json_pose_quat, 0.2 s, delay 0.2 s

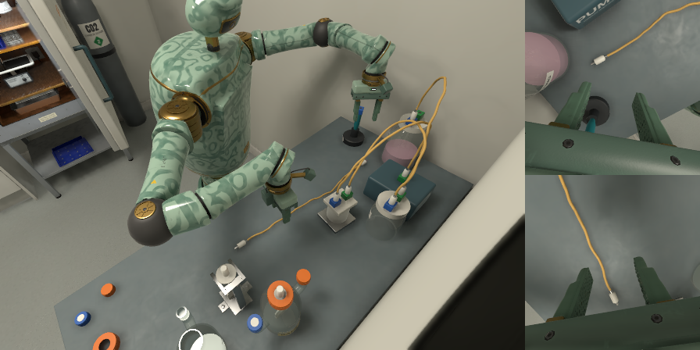R 382 -313 134, 3 3 -100, 71 -71 0, 52. L 577 83 217, 4 -13 -99, -97 -23 -1, 52. Base. Camera 501 -733 772, -25 63 -74, 95 30 -6
{"right": {"position": [0.382, -0.313, 0.134], "rotation": [0.009, -0.924, -0.382, -0.019], "gripper": 0.052}, "left": {"position": [0.577, 0.083, 0.217], "rotation": [0.038, 0.781, -0.621, 0.056], "gripper": 0.052}, "base": [0.000, 0.000, 0.000]}

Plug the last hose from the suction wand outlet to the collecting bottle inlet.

{"right": {"position": [0.323, -0.346, 0.093], "rotation": [-0.066, -0.899, -0.407, 0.146]}, "left": {"position": [0.573, 0.099, 0.178], "rotation": [-0.069, 0.645, -0.759, -0.054]}}
